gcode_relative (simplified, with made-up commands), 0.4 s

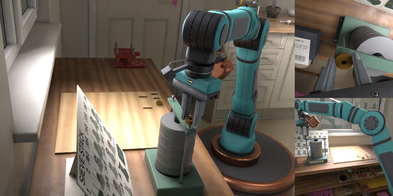R 712 513 262, 0 0 -100, 32 -95 0, 28. Camera 1098 1099 647, -37 -82 -44, -93 37 7

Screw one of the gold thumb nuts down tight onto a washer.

G91 G1 X0.2 Y0.2 Z-8.5 A0.0 B0.0 C0.0 S20.2
